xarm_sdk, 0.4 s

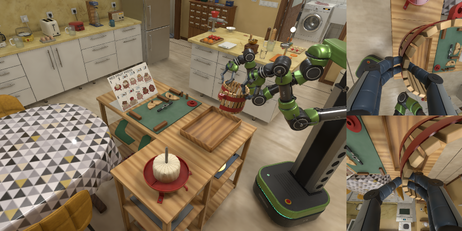R 595 -409 1099, 46 26 -85, -60 80 -8, 6, tips 0 -12 145, 12 10 146, -12 11 146. L 682 -25 1230, 20 -14 -97, 47 -85 22, 3, tips 0 9 145, 12 -11 145, -12 -11 145. Base. Camera 1336 840 1844, -22 -77 -60, -96 26 2
right.set_servo_cartesian([594.9, -409.3, 1098.6, -174.9, 31.7, -140.5])
right.set_gripper_position(39)
right.move_thumb(0.0, -12.3, 144.9)
right.move_index(11.5, 10.3, 145.6)
right.move_middle(-11.5, 10.9, 145.8)
left.set_servo_cartesian([681.5, -25.5, 1229.7, 167.3, -6.1, 30.2])
left.set_gripper_position(17)
left.move_thumb(0.0, 9.0, 144.6)
left.move_index(11.5, -10.7, 145.4)
left.move_middle(-11.5, -10.6, 145.4)
base.move(0.0, 0.0, 0.0)

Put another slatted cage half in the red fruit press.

right.set_servo_cartesian([594.3, -409.3, 1099.8, -175.2, 31.8, -140.7])
right.set_gripper_position(0)
right.move_thumb(0.0, 8.7, 134.9)
right.move_index(11.5, -10.8, 134.5)
right.move_middle(-11.5, -12.8, 132.1)
left.set_servo_cartesian([680.9, -25.4, 1231.0, 167.2, -6.2, 30.2])
left.set_gripper_position(0)
left.move_thumb(0.0, -15.4, 130.4)
left.move_index(11.5, 8.4, 136.5)
left.move_middle(-11.5, 8.1, 136.6)
base.move(2.3, 54.9, -0.4)
